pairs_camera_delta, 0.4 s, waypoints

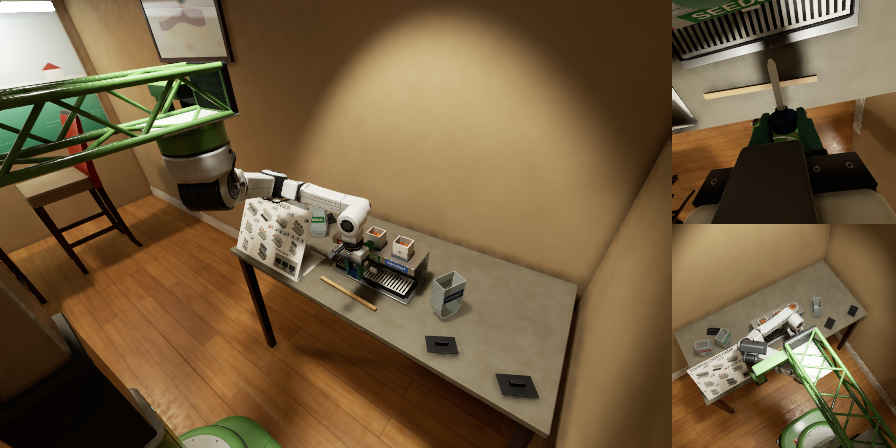R 67 173 1057, 8 83 56, 76 31 -57, 36. Base. Camera 890, -8 -83 -55

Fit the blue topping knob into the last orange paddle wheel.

position x=+103 y=-40 z=-39 rotation rx=+0.0 ry=-1.0 rz=-1.0 grip=-9 | base forward=+0 left=+0 turn_left=+0.0
